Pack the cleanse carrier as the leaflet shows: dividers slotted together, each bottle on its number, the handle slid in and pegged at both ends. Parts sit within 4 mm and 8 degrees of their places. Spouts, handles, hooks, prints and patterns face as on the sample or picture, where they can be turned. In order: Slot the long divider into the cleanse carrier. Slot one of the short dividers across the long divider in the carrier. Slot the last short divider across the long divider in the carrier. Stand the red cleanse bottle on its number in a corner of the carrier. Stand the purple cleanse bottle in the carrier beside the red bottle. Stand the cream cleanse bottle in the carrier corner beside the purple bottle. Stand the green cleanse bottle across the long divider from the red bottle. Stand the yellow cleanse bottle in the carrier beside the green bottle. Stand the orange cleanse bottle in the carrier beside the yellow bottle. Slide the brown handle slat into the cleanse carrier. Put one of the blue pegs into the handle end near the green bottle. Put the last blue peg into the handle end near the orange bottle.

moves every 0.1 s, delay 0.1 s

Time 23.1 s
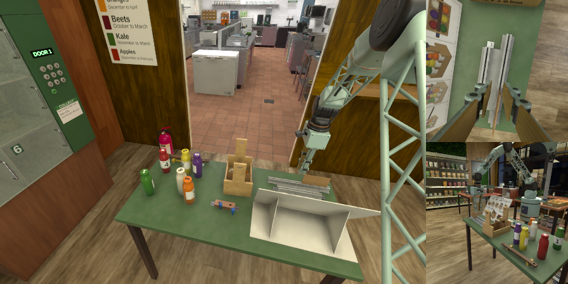C535 R614668431498600500521501598026e593504349

R529503498
R518502499501501498500
R508500500
R503500500
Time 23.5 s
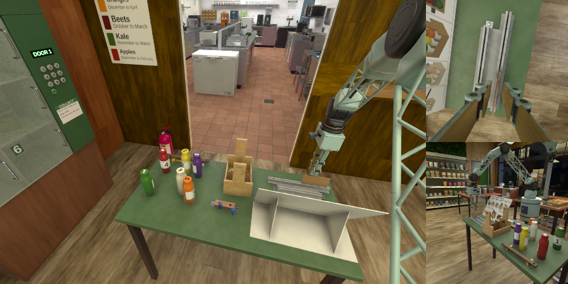C535 R630670431499600500521501598026e600507348

hold
R499500500
R499499500500500500500
hold
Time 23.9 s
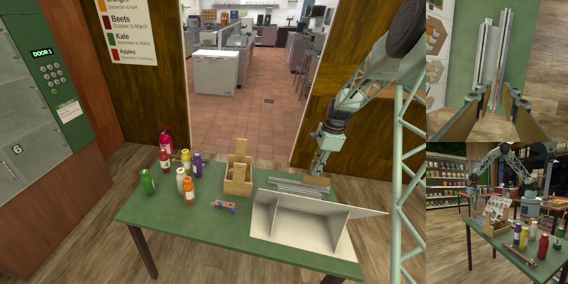C535 R631670430500600500522500598026e600507348

R500503500
R500510500
R500518501
R500525501500501500500
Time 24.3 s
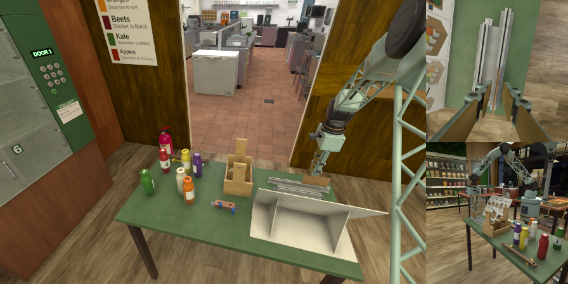C535 R631672431500600500522500598026e601508349

R500525500
R500520500500501500500
R500512500
hold
